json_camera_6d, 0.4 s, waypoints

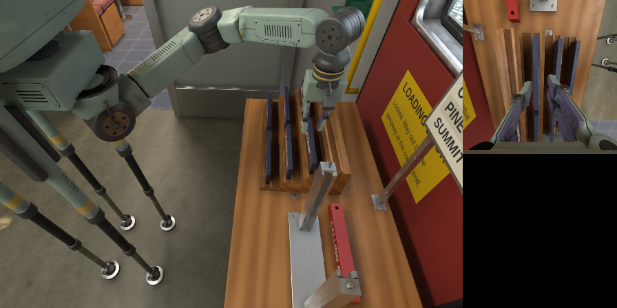R 217 -80 670, 4 64 77, -99 -5 9, 28. Base. Camera 652, -4 -64 -77
{"arm": {"position": [0.217, -0.080, 0.670], "rotation": [-0.101, 0.767, -0.634, -0.994, -0.053, 0.094], "gripper": 0.028}, "base": [0.000, 0.000, 0.000]}

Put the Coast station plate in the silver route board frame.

{"arm": {"position": [0.225, -0.075, 0.685], "rotation": [-0.102, 0.768, -0.632, -0.994, -0.052, 0.097], "gripper": 0.028}, "base": [0.000, 0.000, 0.000]}
